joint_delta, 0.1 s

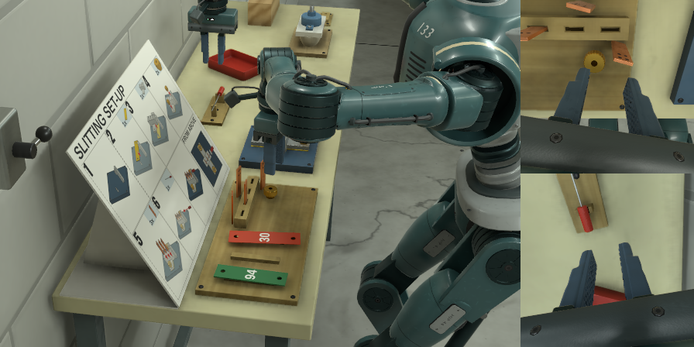R joints 99 37 -105 62 -79 85 -66, 590 -300 108, 1 0 -100, 100 -1 1, 25. L joints 101 39 -105 118 -86 78 65, 384 122 81, 1 -1 -100, -22 -98 1, 36. Torso joints 386. Base. Camera 216 1493 891, 12 -85 -52, -99 -15 1

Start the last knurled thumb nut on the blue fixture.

R500500500499500500500500 L491513490474487496529500 B500500500
